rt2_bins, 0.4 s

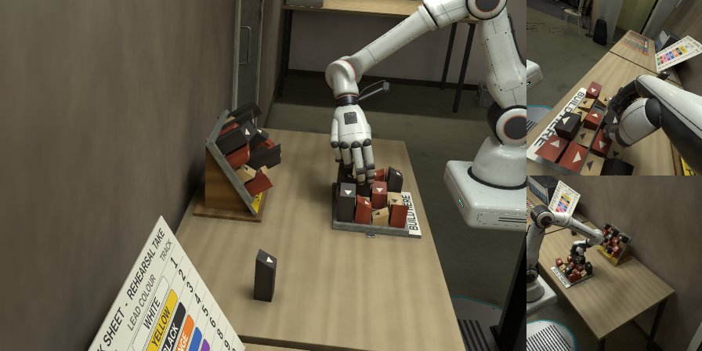R 463 89 118, -25 2 -97, 6 100 1, 33, tips 21 39 176, 34 94 177, 9 94 178, -14 61 79, -31 60 72. Base. Camera 724 1580 814, 1 -90 -44, -100 -4 6

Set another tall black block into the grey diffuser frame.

0 128 128 122 128 128 128 220 128 128 128 128 128 128 128 128 128 128 128 128 128 128 128 128 128 128
